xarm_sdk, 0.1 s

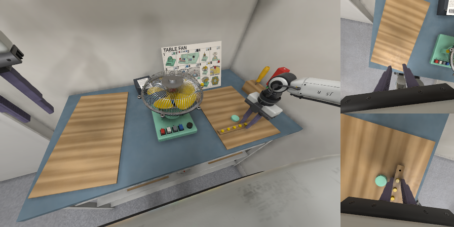R 376 -506 33, 0 0 -100, -99 -14 0, 26. L 420 260 314, 0 0 -100, 35 -94 0, 39. Base. Head -15 50. Camera 144 -21 534, 62 -17 -76, -27 -96 0
right.set_servo_cartesian([376.0, -505.8, 32.6, -179.9, 0.0, -82.1])
right.set_gripper_position(175)
left.set_servo_cartesian([420.4, 260.4, 313.9, -180.0, 0.0, 20.3])
left.set_gripper_position(258)
base.move(0.0, 0.0, 0.0)
head.move(-15.5, 49.8)

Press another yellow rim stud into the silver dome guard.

right.set_servo_cartesian([376.0, -505.8, 33.3, -179.8, 0.0, -82.1])
right.set_gripper_position(3)
head.move(-15.4, 49.7)
